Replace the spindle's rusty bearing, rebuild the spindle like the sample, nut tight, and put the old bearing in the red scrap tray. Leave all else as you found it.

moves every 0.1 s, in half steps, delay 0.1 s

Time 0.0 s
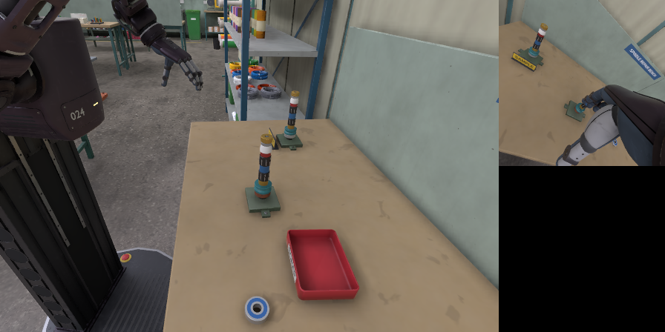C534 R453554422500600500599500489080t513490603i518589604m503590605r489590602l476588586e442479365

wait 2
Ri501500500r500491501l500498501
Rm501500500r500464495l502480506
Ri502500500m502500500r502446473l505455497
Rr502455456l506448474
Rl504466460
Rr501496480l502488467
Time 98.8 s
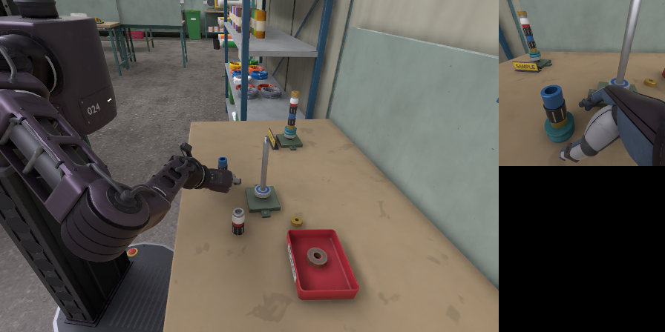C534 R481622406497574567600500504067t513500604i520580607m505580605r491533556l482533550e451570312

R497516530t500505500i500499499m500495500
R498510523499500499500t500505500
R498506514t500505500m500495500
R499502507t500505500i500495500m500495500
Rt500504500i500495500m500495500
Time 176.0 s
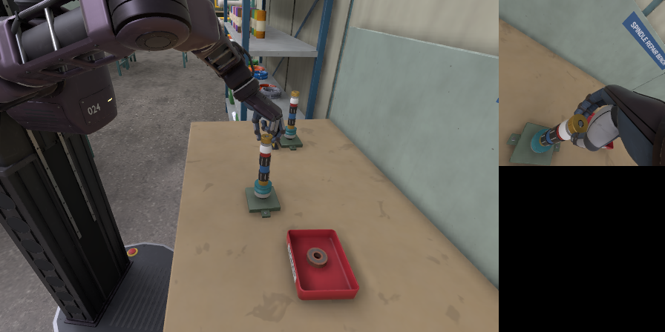C534 R511577392500600500597500474021t507522604i521555605m506557605r492534553l482533548e467506339

R500498500499542499500t513531488i497488496m499484493r500500498l500500498e497482548
R499498499500542500500m498483493r500500498e497486545
R499498499500542500500m498482492r500500498l500500498
R497498497500540500500
R497498495500538500500t512530487i498491496r500501498l500501499
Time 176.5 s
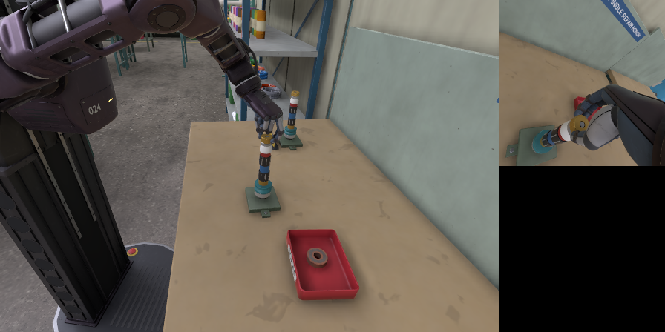C534 R512576393501600500581500442019t509523604i520552604m506558606r492534550l482533545e467502351

R497498495500534500500e501504525
Rt516530487i498492497m497480491l500501499
hold
Rt518530487r499501499l500501499
hold
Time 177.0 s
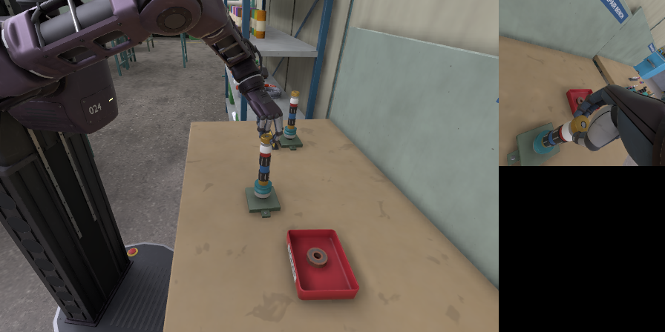C534 R512577393501600500568500427019t506523604i520551604m505559606r492535548l482534543e467503355

Rt516527488m502482492r500501499
R497498495t507513497i498496499m502492497
R497498495499504501500t499499500i499500500m500501500r501499501l500499500
Rt499497500i500502500m499503500r500499501
Rt500496500i500504500m499504500
Rt503487500i500513500m500512500r500500502l500500502
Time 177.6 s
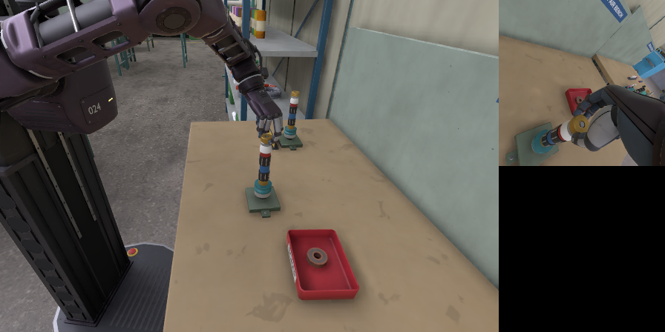C534 R512576392500600500567500426023t506521604i521554605m503560606r492535548l482534543e467503356

Rt505478500i501523500m501517500r500499503l500499502
Rt505484500i498520500m502512499l501499505
Rt503492500i498510500m502506499r500499505
Rt502500500
Rm501500500
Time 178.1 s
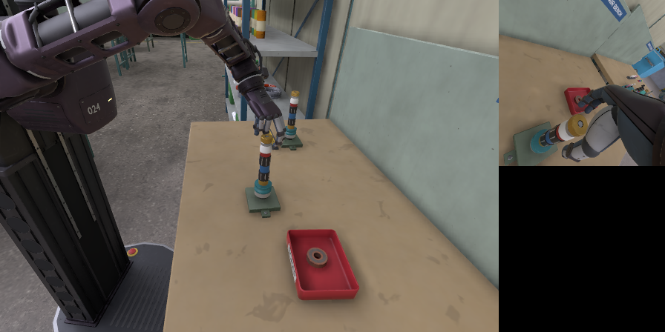C534 R512576392500600500567500425062t512502604i520577605m504576605r492534552l482533547e467503355

Rl500500501
Rr500500501l500500502
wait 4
R497490500
R497478500e492482500
R497458500e483466501
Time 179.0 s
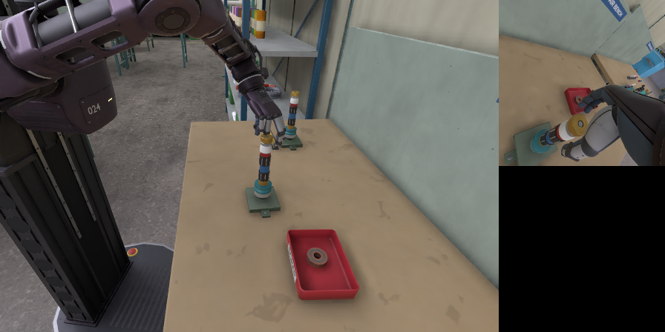C534 R512576392500600500567500425060t513503604i520576605m505576605r492533555l482533550e467503355

R494440500500498500500e479456500
R481432497500490500500e471446485
R463436491500482500500e460432475
R447444484500474500500e449424470
R438448479500468500500e447428460
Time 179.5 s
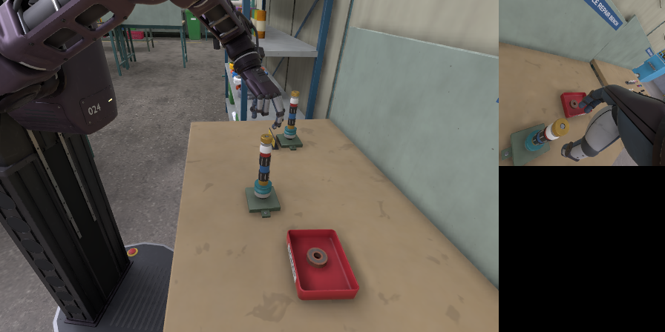C534 R508563391500600500571500430060t513503604i520576605m505576605r492533555l482533550e461491353

R445462483500472500500
R463474488500480500500
R481488494
hold
hold
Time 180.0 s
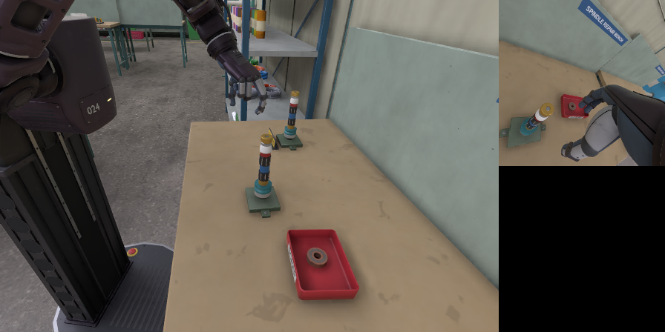C534 R497554387501600500584500445060t513503604i520576605m505576605r492533555l482533550e452479345

hold
hold
hold
hold
hold
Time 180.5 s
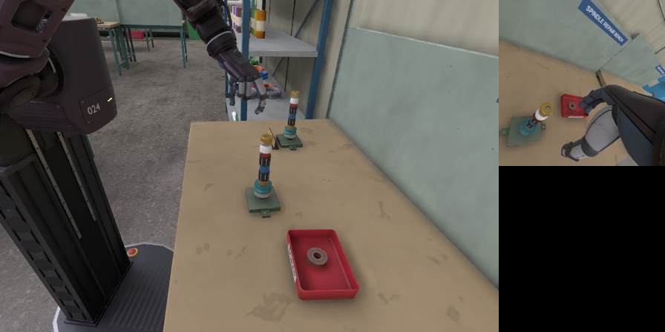C534 R497554387500600500584500445060t513503604i520576605m505576605r492533555l482533550e452479344

hold
hold
hold
hold
hold
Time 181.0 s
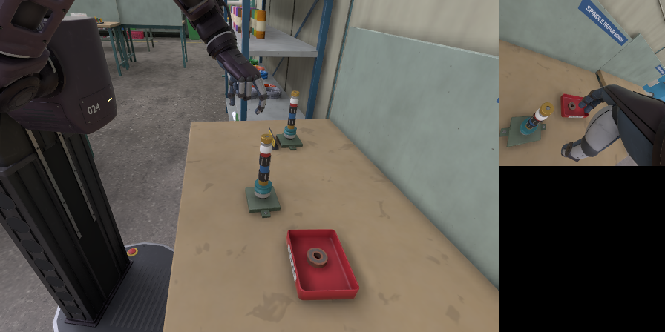C534 R497554387500600500583500445060t513503604i520576605m505576605r492533555l482533550e452479345

done
